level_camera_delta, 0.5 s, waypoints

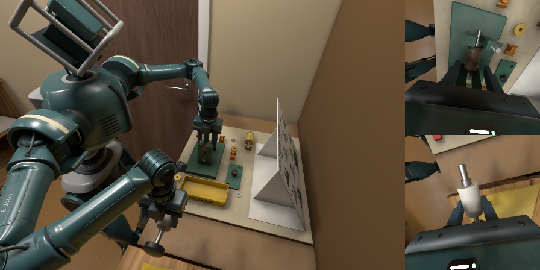R -88 539 303, 0 100 0, 96 0 -26, 39. L 32 594 688, 0 100 0, 96 0 -26, 53. Base. Camera 715, 1 63 78, 100 -2 0

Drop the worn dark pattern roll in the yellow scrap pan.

R500499500500500500492 L500549500501499499478 B500500500
